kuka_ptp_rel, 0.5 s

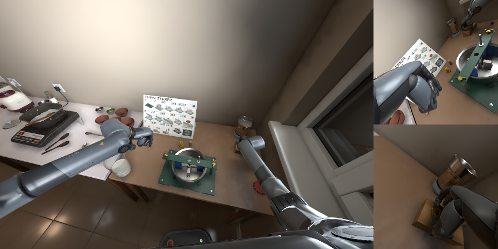R joints 15 24 -7 60 10 -40 28, 609 -432 43, 0 1 -100, 94 -35 0, 13, tips 16 25 108, 26 66 109, 6 44 66, -13 41 58. L joints 26 65 -45 120 53 -48 16, 532 168 248, 0 -1 -100, -76 65 0, 0, tips 24 -44 81, 23 -47 123, 6 -43 75, -13 -40 67. Torso joints 803. Base. Head -4 46. Camera 131 -6 798, 69 -5 -72, -7 -100 0

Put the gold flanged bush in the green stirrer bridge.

R: PTP_REL {A1 -6.76, A2 -3.04, A3 -0.89, A4 23.09, A5 -7.08, A6 -16.50, A7 5.72}
R: GRIP(0.0)
R: SET_thumb({thumb_x 0.3, thumb_y -1.3, thumb_z 0.3})
R: SET_index({index_x 1.0, index_y 2.3, index_z 0.8})
R: SET_middle({middle_x 0.0, middle_y 0.5, middle_z -1.1})
R: SET_ring({ring_x -0.1, ring_y 0.7, ring_z -1.3})
L: PTP_REL {A1 0.14, A2 -0.19, A3 -0.11, A4 -0.26, A5 0.04, A6 -0.03, A7 -0.10}
